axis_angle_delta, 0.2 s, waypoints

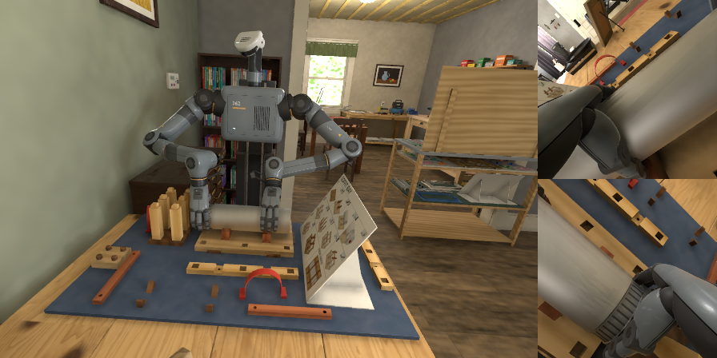R 417 -131 818, -49 -2 -87, 86 10 -49, 94, tips 17 -7 123, 29 105 124, 6 103 124, -17 98 121. L 400 109 804, 0 1 -100, -100 -2 0, 96, tips 13 5 123, 30 -111 118, 6 -106 124, -18 -110 119. Base. Camera 1332 161 1322, -94 -5 -34, -7 100 5

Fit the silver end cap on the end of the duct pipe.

right position: -0.1 1.5 0.0; rotation: 0.45 0.20 0.87 1.1; gripper: 8.0; thumb: 0.3 2.1 0.1; index: -0.1 -1.8 0.4; middle: 0.1 -1.4 0.0; ring: 0.0 0.0 0.0
left position: 0.0 -0.1 -0.3; rotation: -0.21 0.95 0.23 0.2; gripper: 8.2; thumb: 0.4 -2.6 0.2; index: 0.0 1.1 0.4; middle: 0.1 1.2 0.1; ring: 0.1 0.3 0.1
base: 0.0 0.0 0.0
